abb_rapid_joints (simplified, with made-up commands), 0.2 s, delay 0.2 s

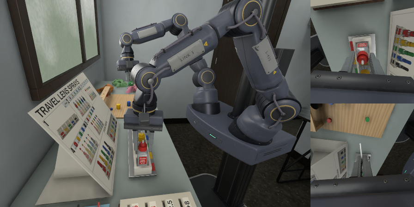R joints 20 23 12 85 -6 72 82, 481 -283 193, 0 32 -95, -100 -1 0, 2. L joints -34 49 -36 82 8 59 69, 539 123 98, 0 0 -100, 91 -41 0, 34. Torso joints 529. Base. Camera 678 508 410, -38 -85 -37, -92 39 6
T_ROB_R: MoveAbsJ [19.6,22.7,11.5,85.4,-5.9,72.0,82.4], v10, fine, tool0;
T_ROB_R: g_MoveTo 2.0;
T_ROB_L: MoveAbsJ [-34.2,49.3,-36.2,81.7,8.2,58.5,69.1], v10, fine, tool0;
T_ROB_L: g_MoveTo 33.8;
Set_torso [528.6];
Set_base [0.0,0.0,0.0];

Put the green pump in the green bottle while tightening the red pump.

T_ROB_R: g_MoveTo 0.0;
T_ROB_L: MoveAbsJ [-40.9,54.1,-49.3,81.7,21.2,60.4,110.9], v300, fine, tool0;
Set_base [0.2,-0.1,0.0];
